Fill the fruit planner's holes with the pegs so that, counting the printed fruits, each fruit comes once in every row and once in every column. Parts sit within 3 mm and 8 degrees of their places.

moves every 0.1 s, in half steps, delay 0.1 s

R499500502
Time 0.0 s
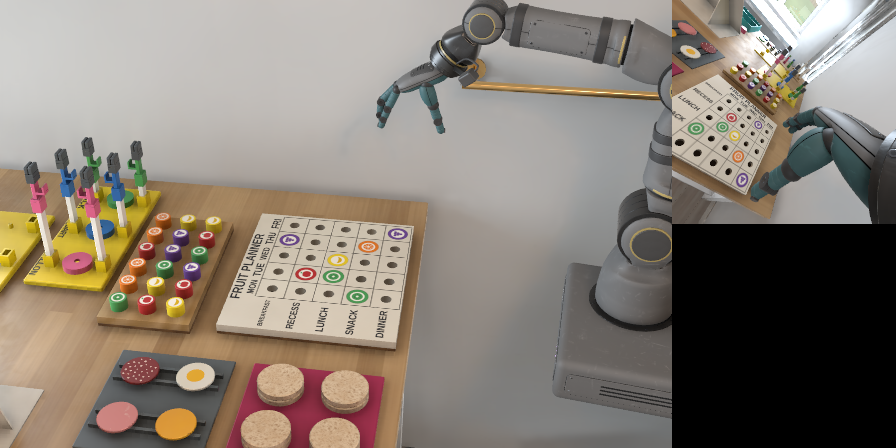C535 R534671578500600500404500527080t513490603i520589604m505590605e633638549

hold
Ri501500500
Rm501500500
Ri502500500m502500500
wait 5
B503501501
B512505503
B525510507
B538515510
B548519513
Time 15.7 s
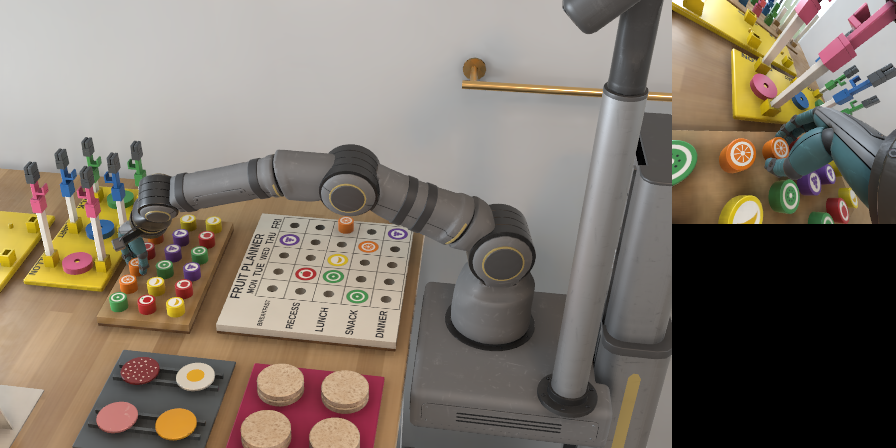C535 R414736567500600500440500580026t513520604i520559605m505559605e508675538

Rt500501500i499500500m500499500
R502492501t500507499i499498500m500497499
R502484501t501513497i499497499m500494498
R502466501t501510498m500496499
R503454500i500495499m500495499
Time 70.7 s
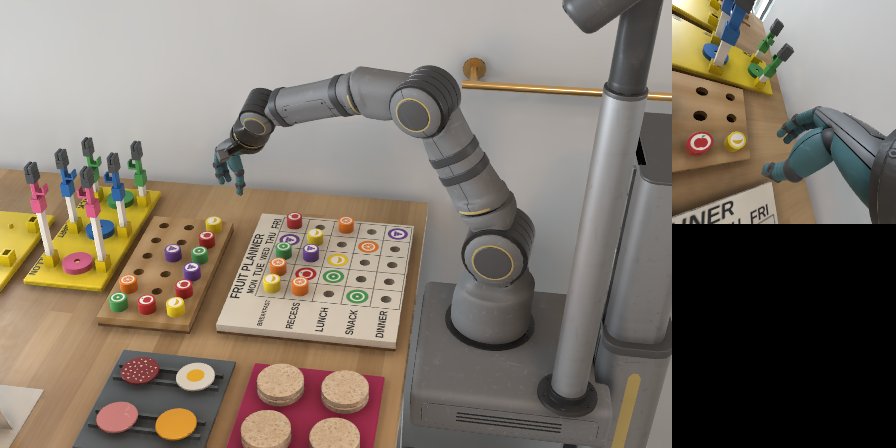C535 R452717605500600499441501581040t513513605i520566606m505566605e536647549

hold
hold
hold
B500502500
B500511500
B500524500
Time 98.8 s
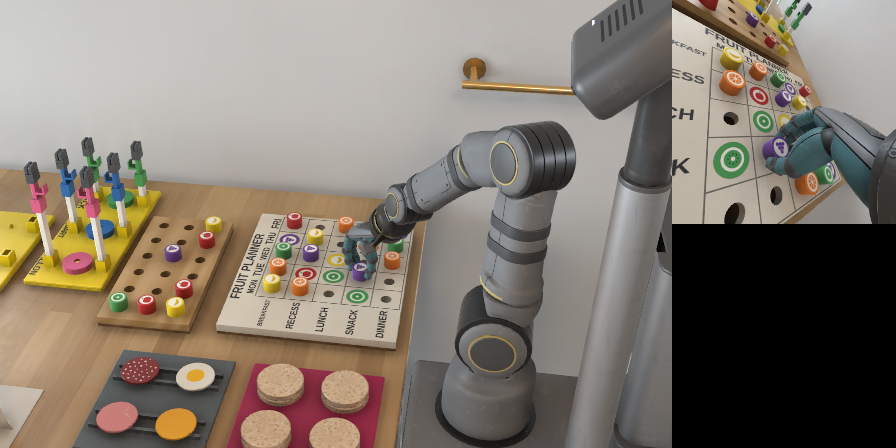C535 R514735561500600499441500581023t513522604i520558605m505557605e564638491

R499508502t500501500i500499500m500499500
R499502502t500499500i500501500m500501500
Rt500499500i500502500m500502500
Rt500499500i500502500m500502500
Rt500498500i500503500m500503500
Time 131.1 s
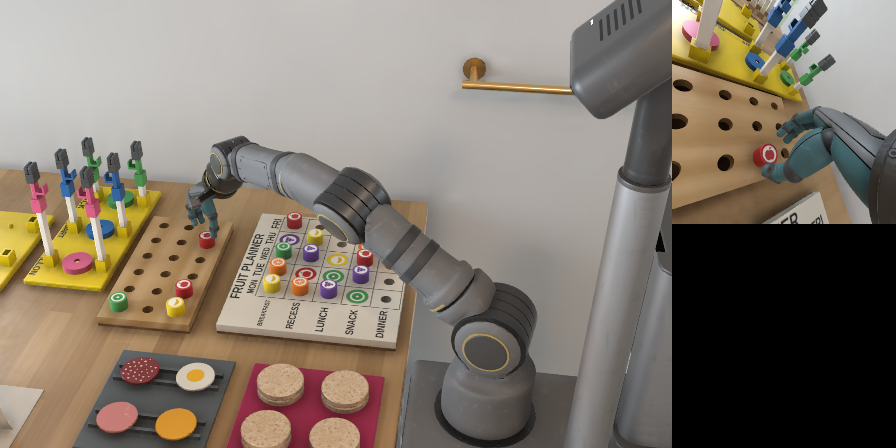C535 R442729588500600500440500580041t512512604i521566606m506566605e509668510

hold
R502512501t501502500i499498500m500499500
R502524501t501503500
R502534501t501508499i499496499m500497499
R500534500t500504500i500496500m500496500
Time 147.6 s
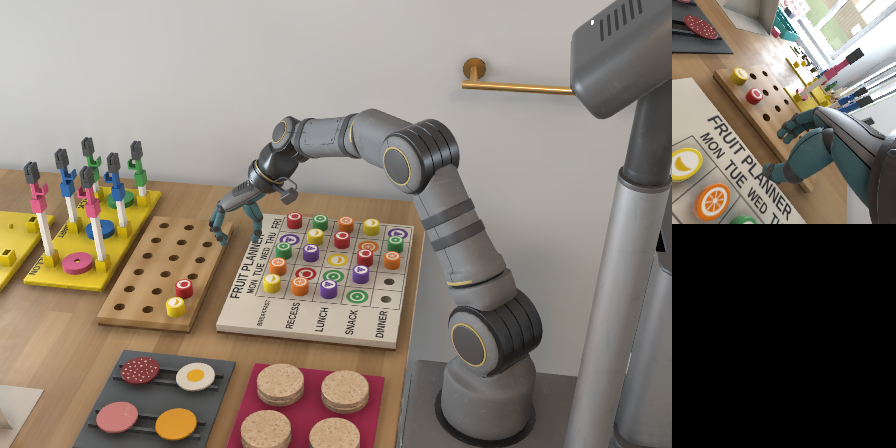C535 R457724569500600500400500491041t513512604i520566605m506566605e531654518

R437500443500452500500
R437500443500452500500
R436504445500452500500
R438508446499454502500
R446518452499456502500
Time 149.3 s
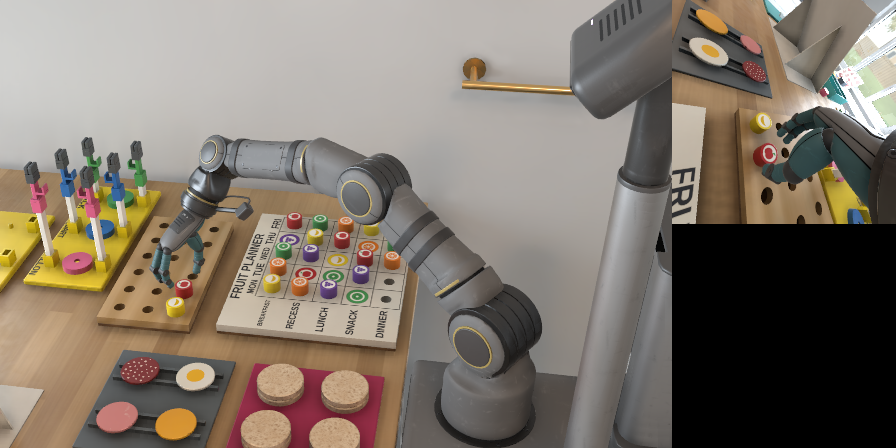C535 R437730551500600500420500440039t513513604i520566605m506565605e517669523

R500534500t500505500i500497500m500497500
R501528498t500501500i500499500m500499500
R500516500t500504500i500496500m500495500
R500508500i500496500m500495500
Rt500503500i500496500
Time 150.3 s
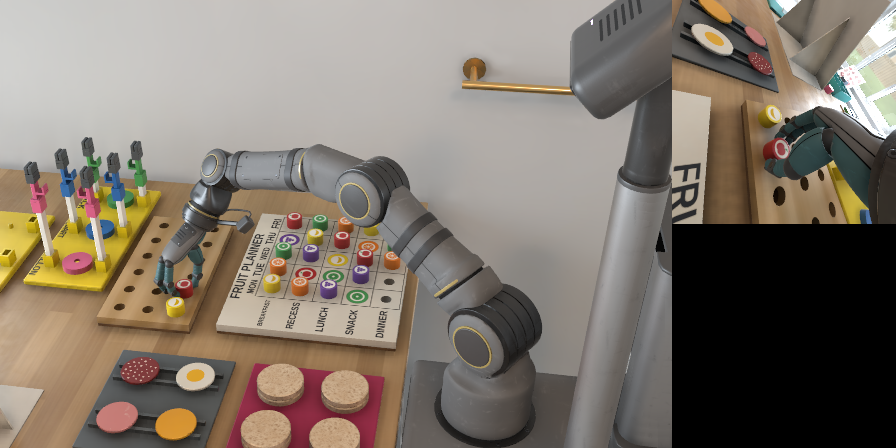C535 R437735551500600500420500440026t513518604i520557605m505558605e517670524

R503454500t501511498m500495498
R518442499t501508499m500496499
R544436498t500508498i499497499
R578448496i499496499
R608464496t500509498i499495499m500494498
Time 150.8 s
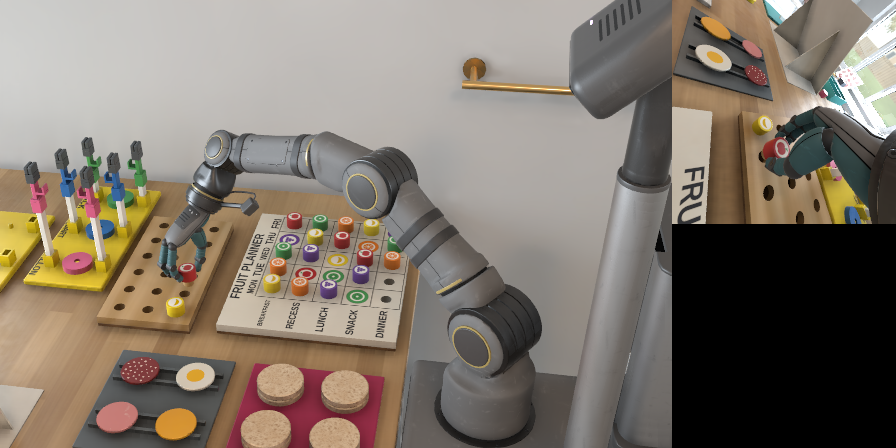C535 R442725551500600500420500440024t513521604i520558605m505557605e522663521

R628484493t501510498i499494499m500493498
R635494493t501512497
R636498492t501513497i499494499m499493498
R638500493
R638500493498502499500
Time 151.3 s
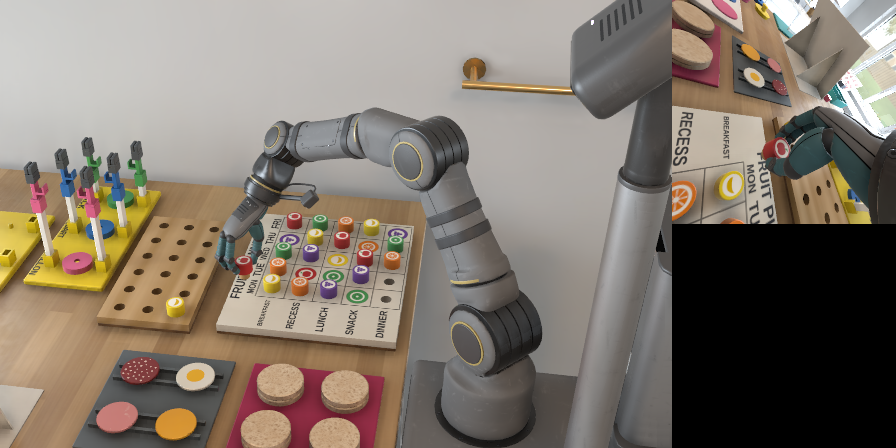C535 R469722550499600501420500440023t513521604i520557605m505557605e538648514

R638500493
R635500493
R635500493
R636500495
R636500495
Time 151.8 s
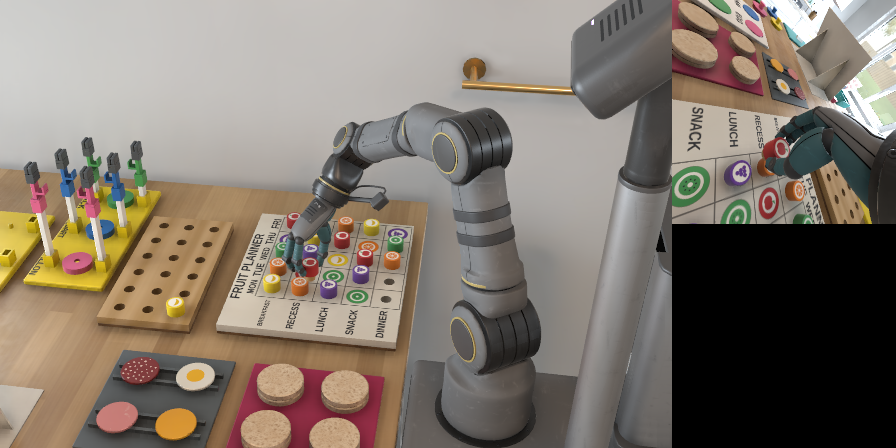C535 R497722548499600500419500441023t513521604i520557605m505557605e550641504

R635504493
R629512494
R606528495498502499500
R580540497
R546544499
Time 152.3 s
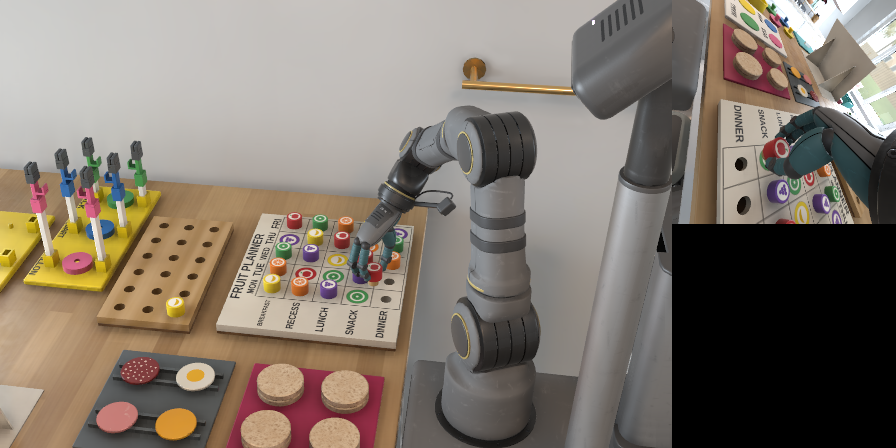C535 R522726547499600500419499442023t513521604i520557605m505557605e555639500

R520538500
R504526501
R500516500
R499508502501500498500
hold
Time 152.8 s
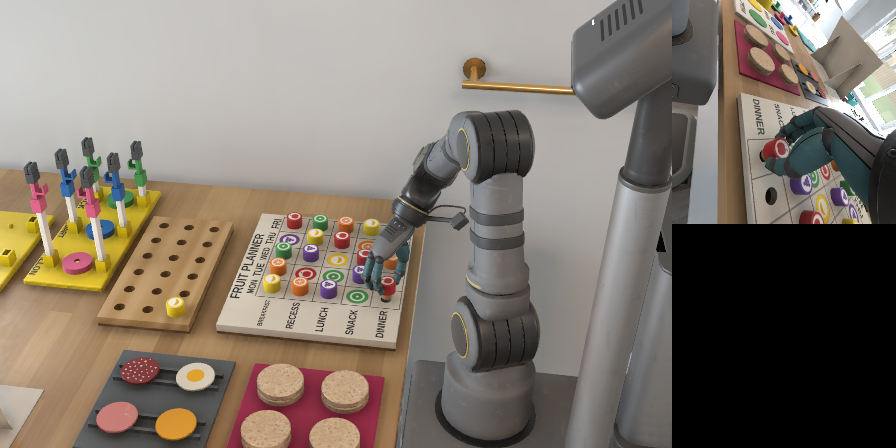C535 R524732547500600500419500442023t513521604i520557605m505557605e555640502

hold
hold
Rt500513497
hold
hold
R497498500
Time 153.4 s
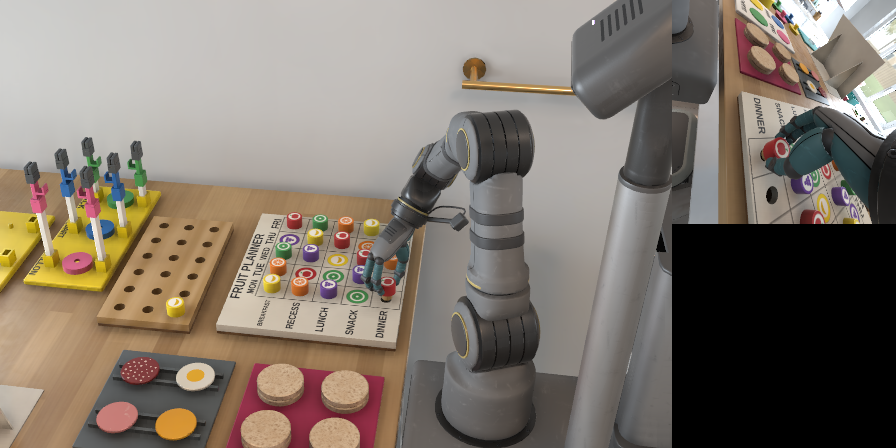C535 R524732547500600500419500442023t513521604i520557605m505557605e555640502

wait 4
R498504499
R498508499
R498512499
R498514499
R498514499
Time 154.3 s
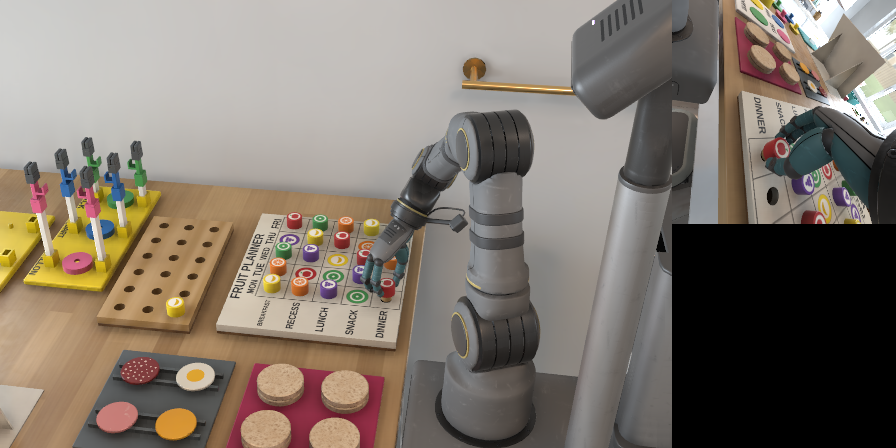C535 R524733547500600500419500442023t513521604i520557605m505557605e555640503

R498514499
R499514502
R499514502t500511497i500495499m500494498
Rt500505499i500498499m500498499
Rt500499500i500501500m500501500
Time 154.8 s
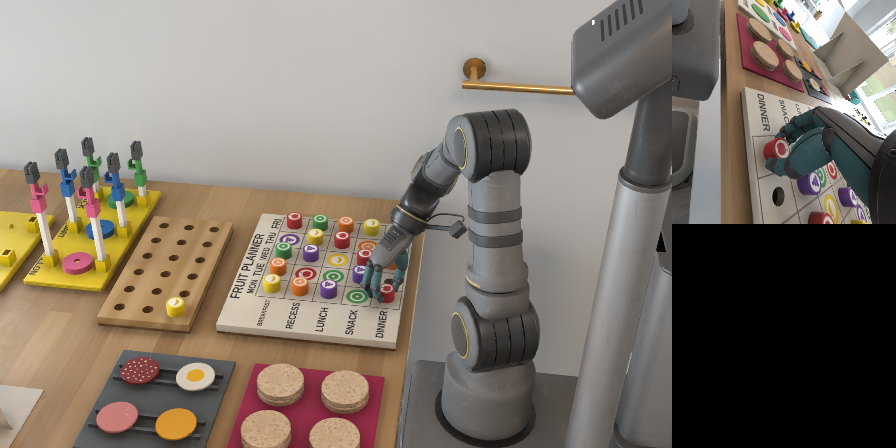C535 R524736547500600500419500442023t512521604i520557605m505557605e554641505

Rt500499500m500501500
Rt500498500i500502500m500502500
Rt500498500i500502500m500502500
Rt500496500i500505500m500505500
Rt500494500i500506500m500507500
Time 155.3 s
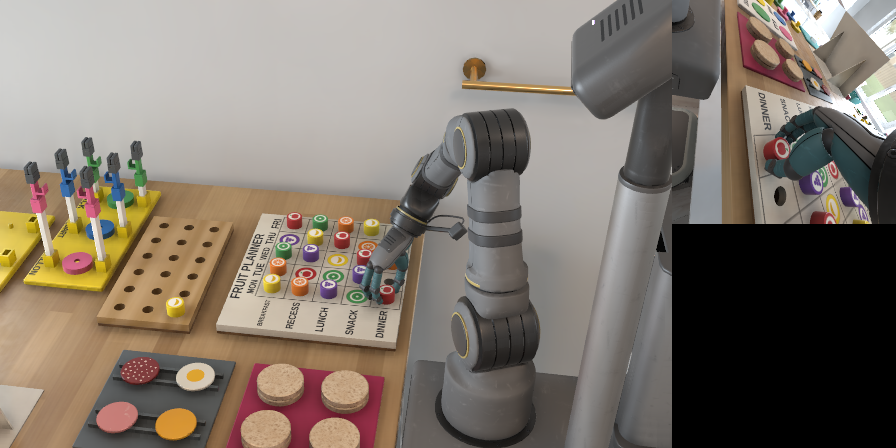C535 R524736547500600500419500442029t512518604i520560605m505560605e554641505

Ri500505500
hold
hold
R498482499
R496462499t501500500
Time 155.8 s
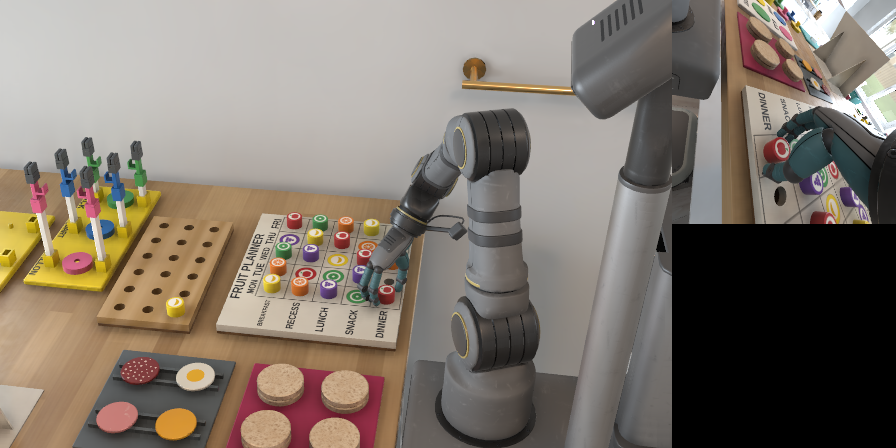C535 R524736547500600500419500442040t512513604i520566605m505566605e554641504

R478442499m501500500
R455436496
R418446493500498500500
R388464489
R368482489
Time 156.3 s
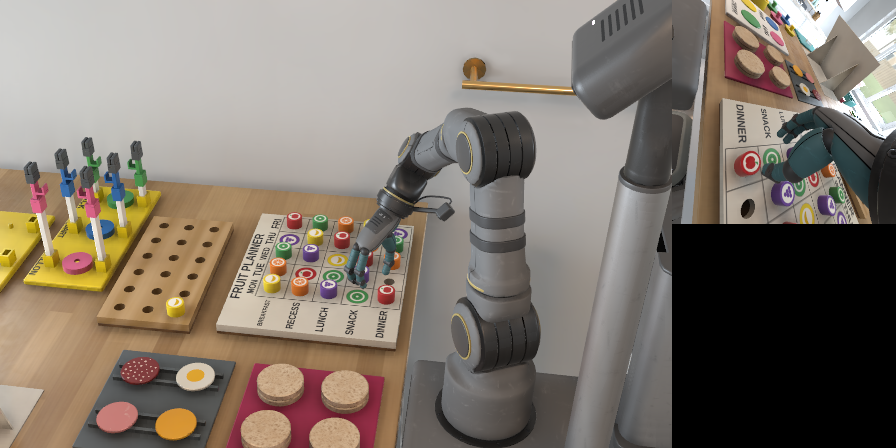C535 R513725546500600500419501441040t513513604i520566605m506566605e554639499

R361494489
R358498486
R358500486
R357500488
R358500489499498502500
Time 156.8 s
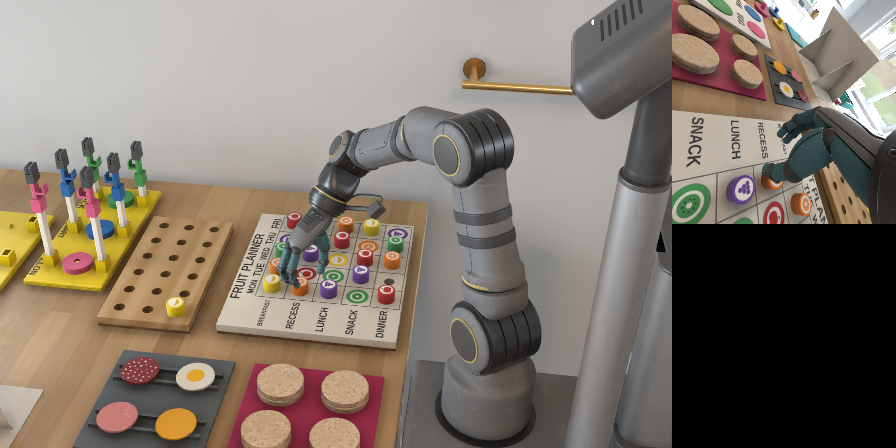C535 R485724543501600500419501441040t513513604i520566605m506566605e546642505

R357500488
R360502488
R358502486
R360502488
R364504488
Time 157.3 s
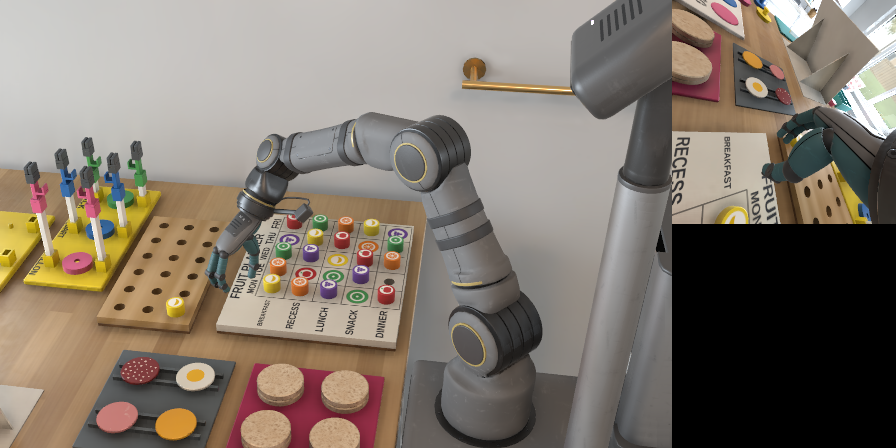C535 R456724540501600499420500440040t513513604i520566605m506566605e532650513

R373510490
R396520492502498501500
R424528495
R456528499
R480522500
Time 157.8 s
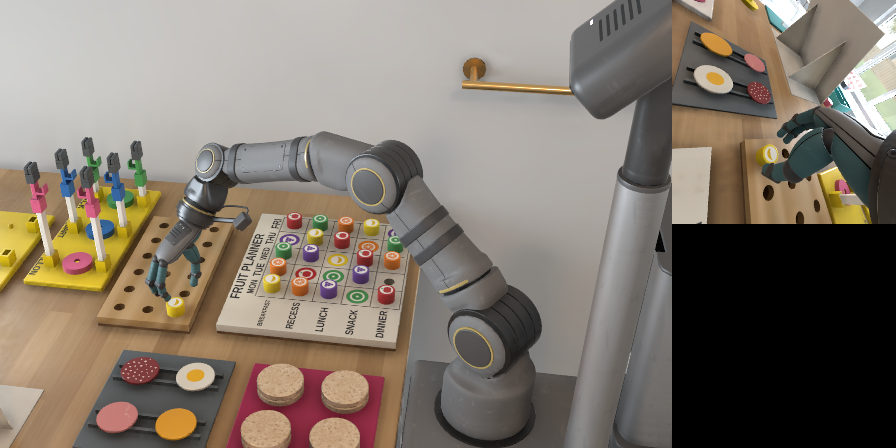C535 R436728538501600500421501439040t513513604i520566605m506566605e519662517

hold
R500506500
R500502500
hold
hold
R500510500t500502500i500499500m500499500
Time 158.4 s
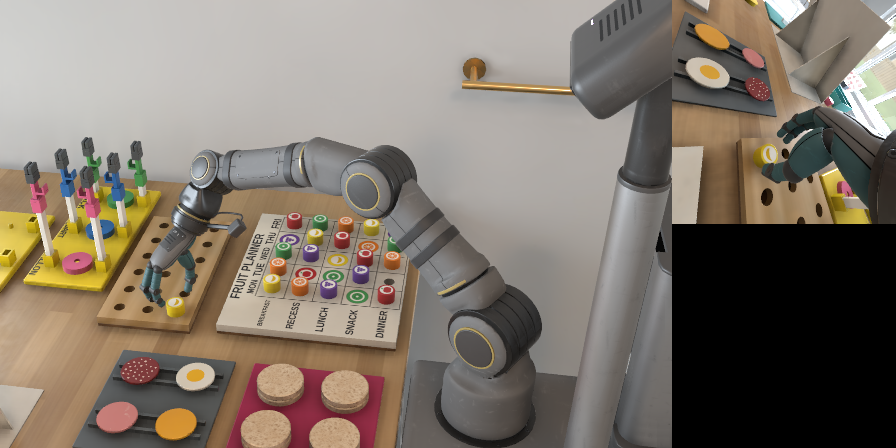C535 R435729539500600500421500439040t513513604i520566605m506566605e518663518

R500522500t500507499i500497500m500496499
R502532501t500502500i500499500m500499500
R500534503t500506500i500497500m500497500
R502526501t500503500i500496500m500496500
R500518500t500503500i500495500m500495500
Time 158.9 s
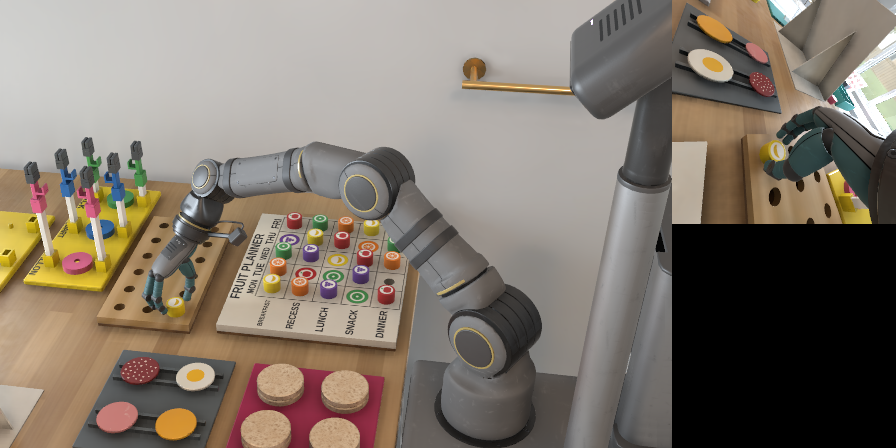C535 R435735539500600500421500439030t513519604i520562605m506562605e518664519

R500510500t500503500i500496500m500495500
Ri500496500m500495500
Rt500498500i500496500m500495500
R500498500t500499500i500501500m500499500
R500492500t500506499i500499500m499498499
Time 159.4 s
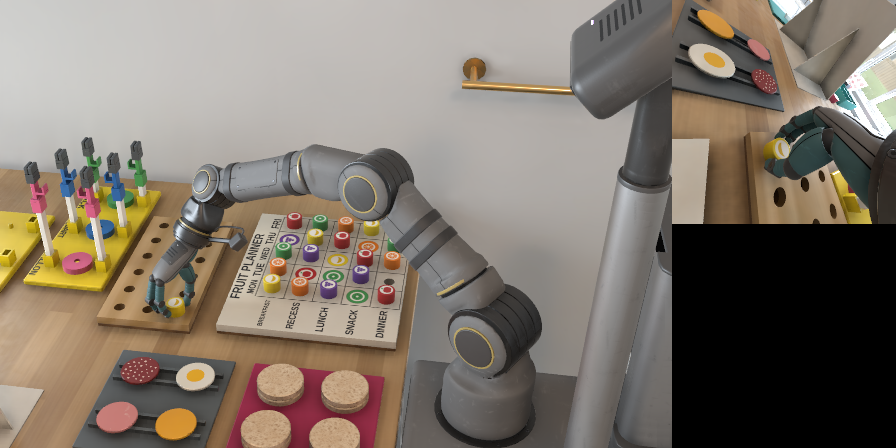C535 R435736539500600500421500439026t513518604i520557605m506557606e517665519

R500482500t501513498i499496499m499497499
R500468500t501515497i499494499m500495498
R503454502t501513497m500494498
R521442506t500513497i499492498m500492497
R546436512
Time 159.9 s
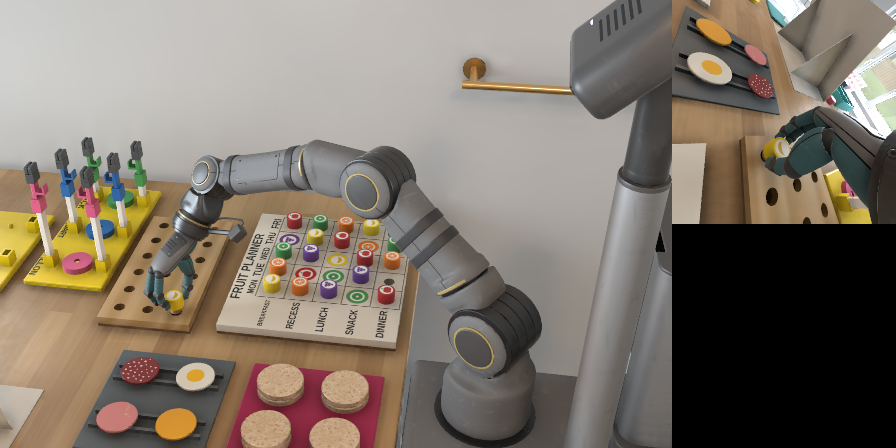C535 R436730539500600500421500439023t513521604i520557605m505557605e519662518

R583448519500502500500
R614466525m500493498
R633484529
R639494531
R640498530
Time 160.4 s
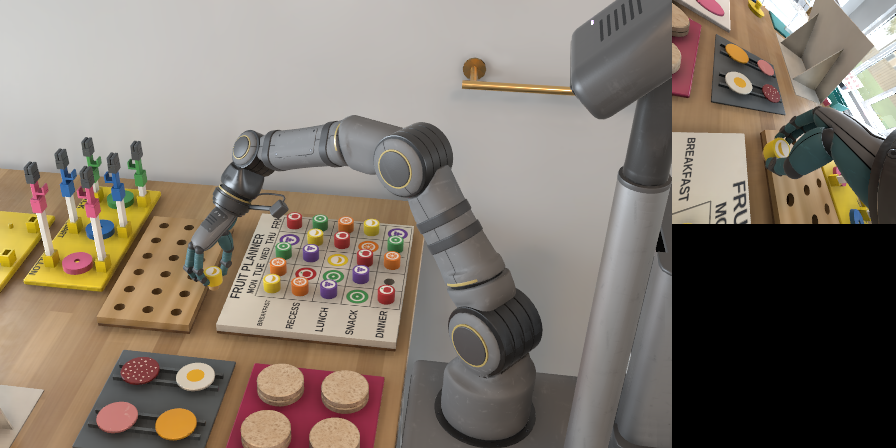C535 R457723544500600500420500440023t513521604i520557605m505557605e533650514

R639500531
R642500531498502499500
R640500532
R642500531
R640500532
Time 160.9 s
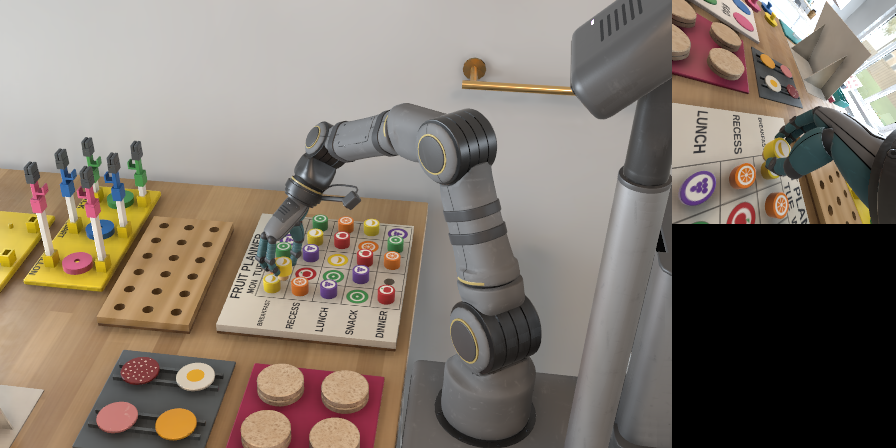C535 R486722550499600500419500441023t513521604i520557605m506557605e546644509

R640500532
R639502531
R639504531
R634510531500502500500
R612526524
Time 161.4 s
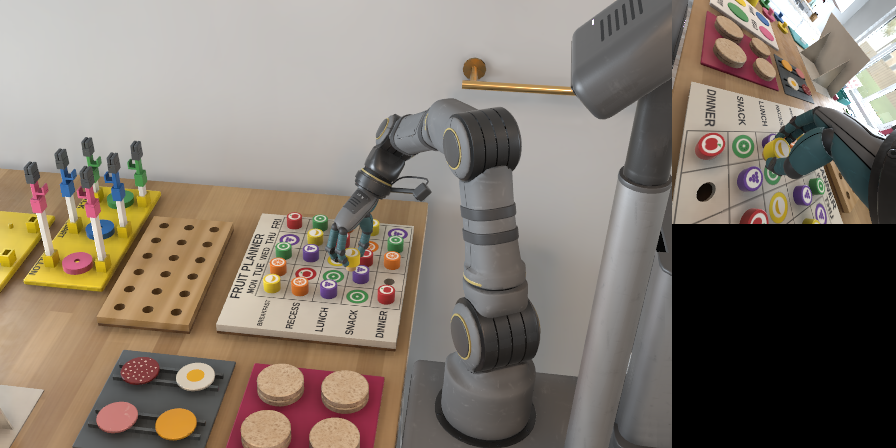C535 R515723557499600500419499441023t513521604i520557605m506557605e553642507

R584542518
R547546510500500497500
R521540506
R505526504
R500516500
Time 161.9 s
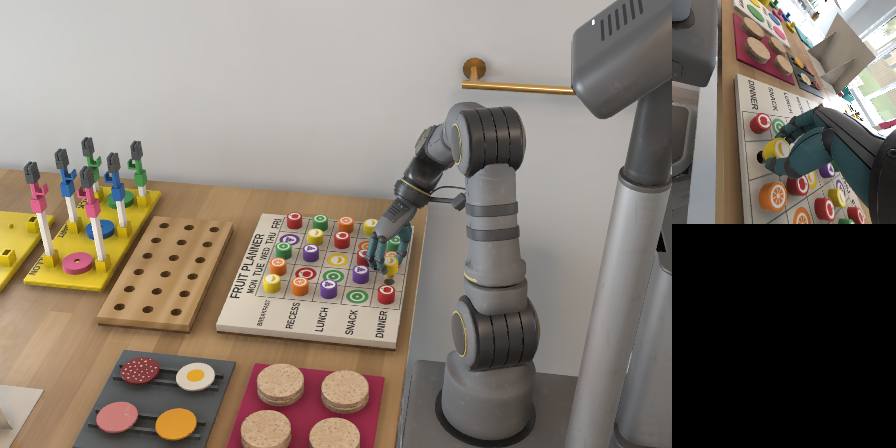C535 R526731559500600500419500442023t513521604i520557605m506557605e554643511

hold
hold
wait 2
R497502500
R498504499
R498508499
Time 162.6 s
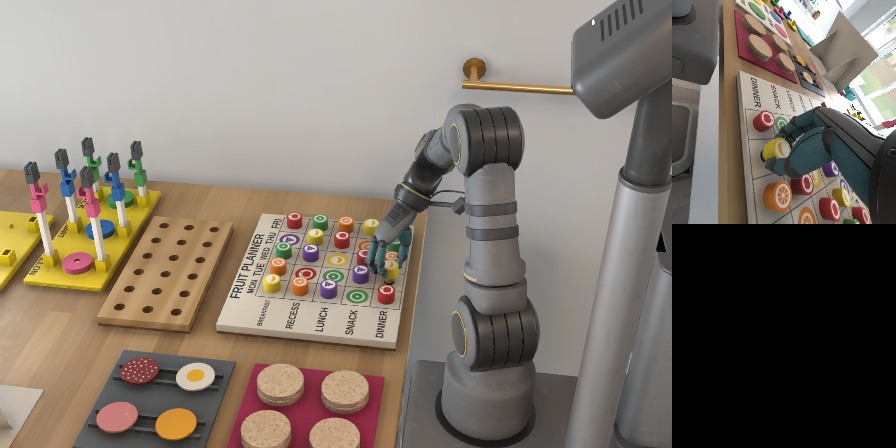C535 R526732559500600500419500442023t513521604i520557605m506557605e554644512

R498512499
R498514499
R498514499
R498514499
R498514499
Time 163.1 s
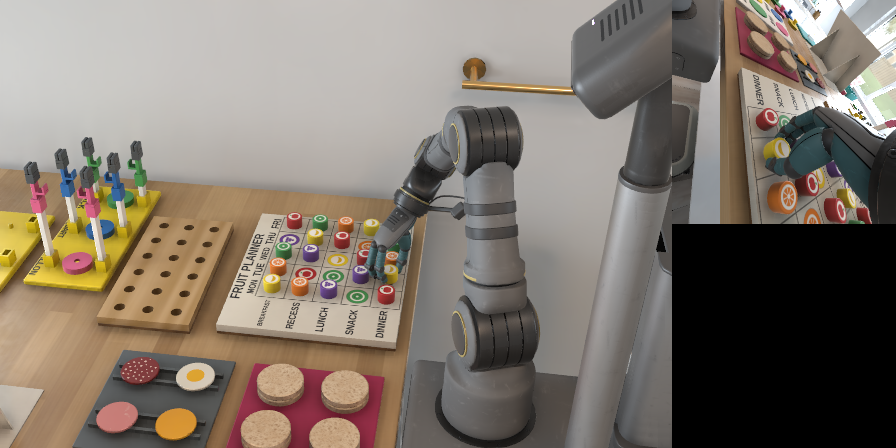C535 R526735559500600500419500442023t512521604i520557605m505557605e554644513

R500512500t501508498i500496499m500496498
Rt500501500i500499500m500499500
Rt500499500i500501500m500501500
Rt500499500i500502500m500502500
Rt500499500i500503500m500502500
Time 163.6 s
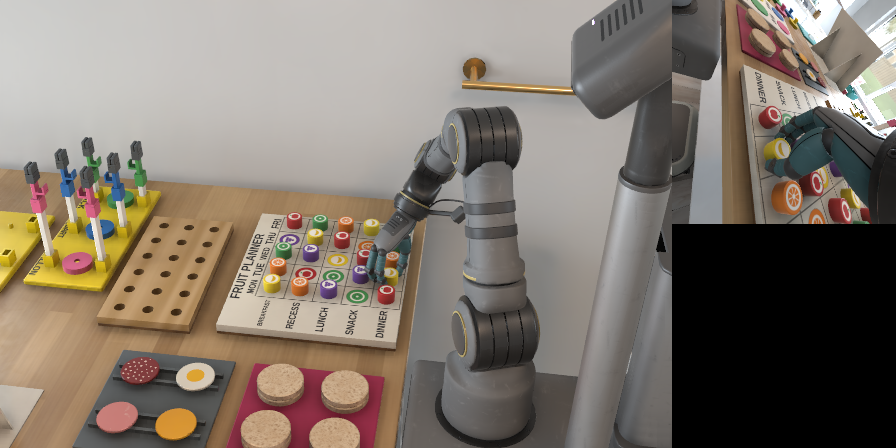C535 R526736559500600500419500442026t512519605i520558605m506558605e553644514

R497500500t500498500i500503500m500503500
Rt501493500i500507500m500507500
hold
Rt500496500
R500498500
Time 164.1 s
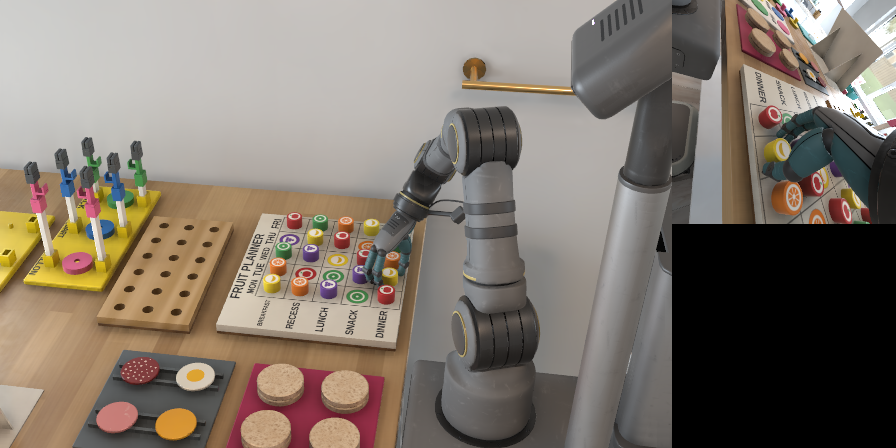C535 R526736559500600500419500442040t513513605i520565605m506566605e553644514

R500484500
R500466500t500499500i500501500m500501500
R498438499t500494500i500506500m500506500
R500414497t500490500i500510500m500509500
R500392490t500492500m500508500
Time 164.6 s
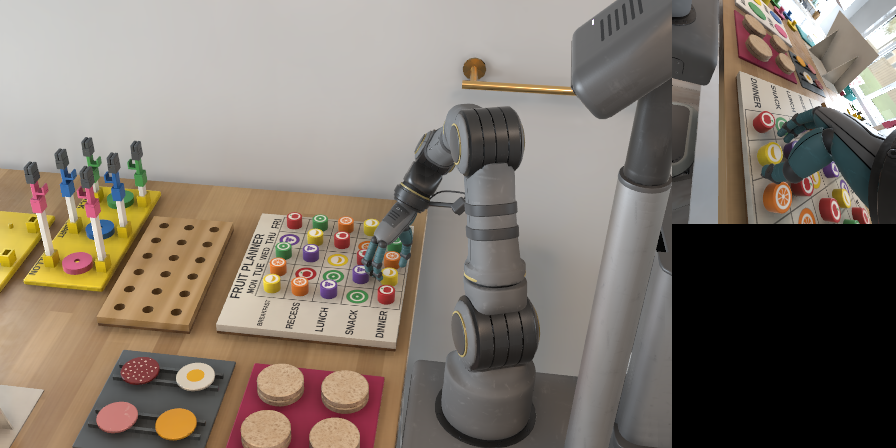C535 R526728559500600500419500442050t512508605i520571605m506571605e554642510

R500376483
R502376477
R502386474
R501414478
R499440484
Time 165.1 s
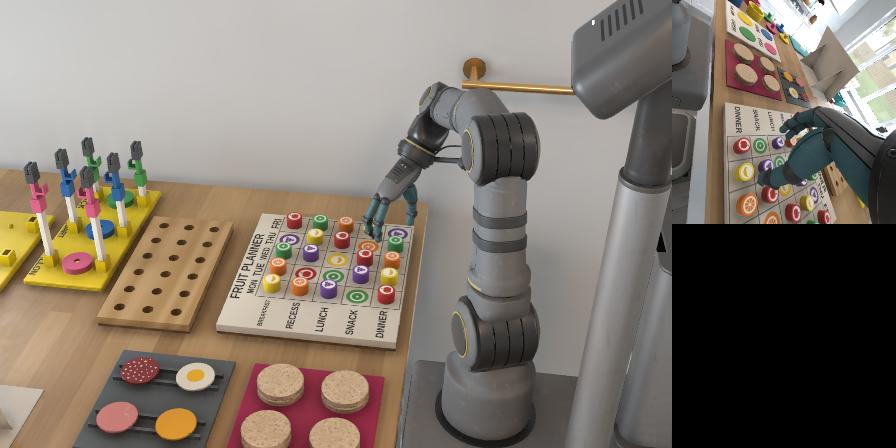C535 R527704555500600500419500442059t512503605i520576605m506575605e557639497

R499466492
hold
hold
hold
hold
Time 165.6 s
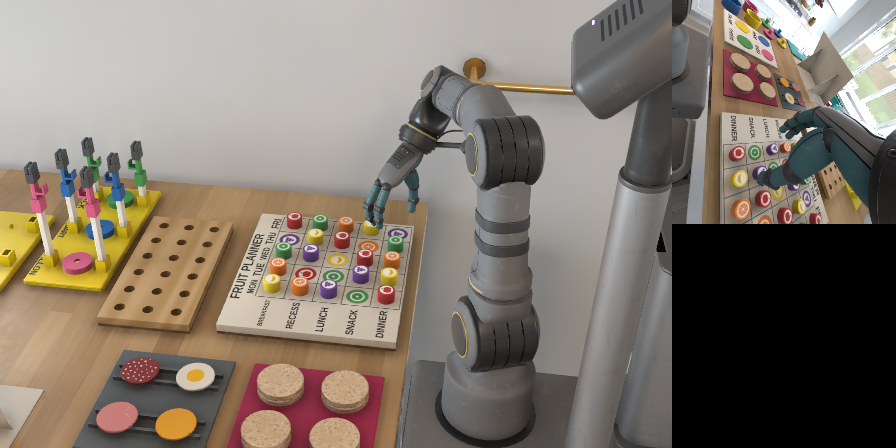C535 R527700554500600500419500442059t512503605i520576605m506575605e557639496

hold
R500500500
hold
hold
hold
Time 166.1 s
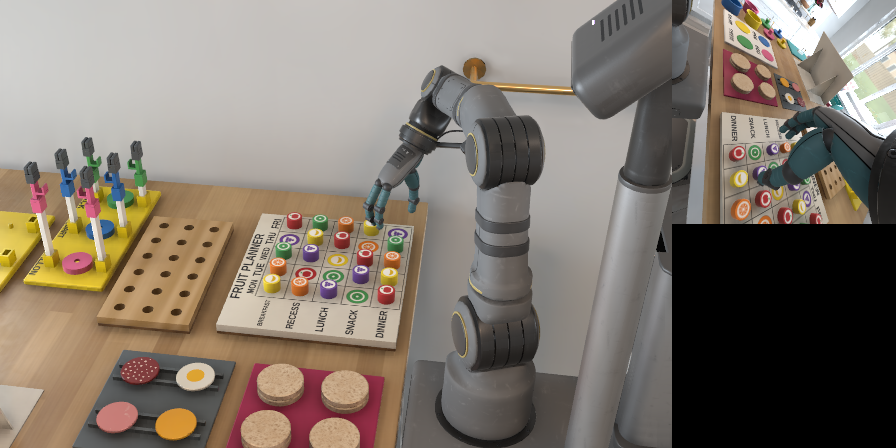C535 R527700554500600500419500442059t512503605i520576605m506575605e557639496

hold
hold
hold
hold
hold
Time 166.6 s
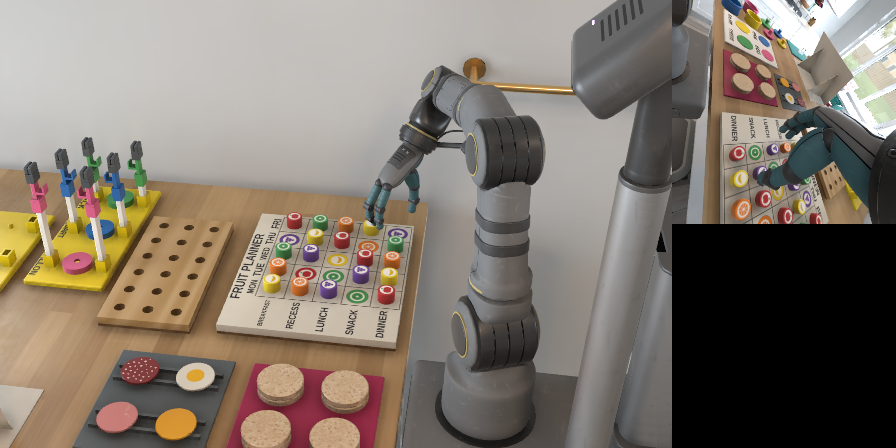C535 R527700554500600500419500442059t512503605i520576605m506575605e557639496

done
